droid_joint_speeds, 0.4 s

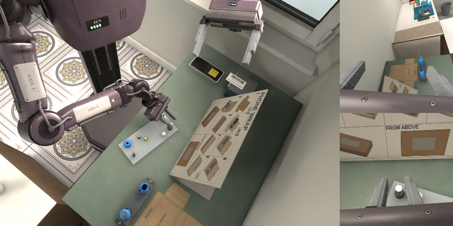R joints 53 17 -119 102 23 -61 -106, 387 110 84, 66 38 -65, 51 -86 0, 29. L joints 46 74 -2 136 -64 13 -99, 440 142 566, 58 -69 -42, -81 -43 -41, 110. Torso joints 802. Base. Camera 635 -167 974, -29 30 -91, 53 84 10

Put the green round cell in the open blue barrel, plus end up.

[-0.01, -0.01, -0.01, -0.02, 0.00, 0.01, 0.00, 0.74, -0.01, 0.00, 0.01, 0.00, 0.00, 0.00, 0.00, 0.00, 0.000, 0.000, 0.000, 0.000]
